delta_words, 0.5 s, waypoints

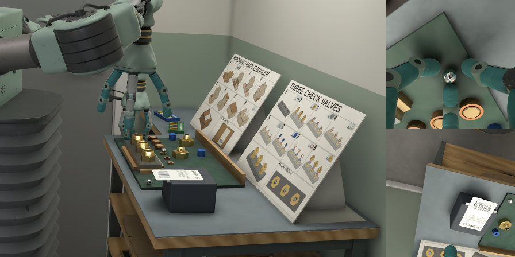R -104 316 1316, 0 100 0, 0 0 100, 142, tips 0 -82 147, 71 41 147, -71 41 147. L -149 549 1979, 0 100 0, -25 0 97, 27, tips 0 22 147, 19 -11 146, -19 -11 147. Base. Camera 572, 2 25 97, 100 -7 0

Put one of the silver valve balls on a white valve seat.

R right 0 tipaway 0 L left 1 tipaway 0 close 27t500491500i492504500m509505500 B501500500
